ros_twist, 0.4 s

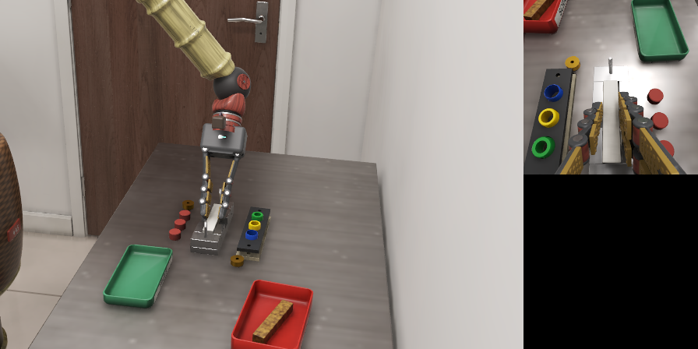R 650 -15 56, -3 -65 -76, -100 4 0, 21. Camera 821 -1220 747, -6 89 -45, 99 9 5

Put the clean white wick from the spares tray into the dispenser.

twist: {linear: {x: 0.000, y: -0.002, z: -0.005}, angular: {x: 0.08, y: 0.01, z: 0.00}}
gripper: {position: 0.018}
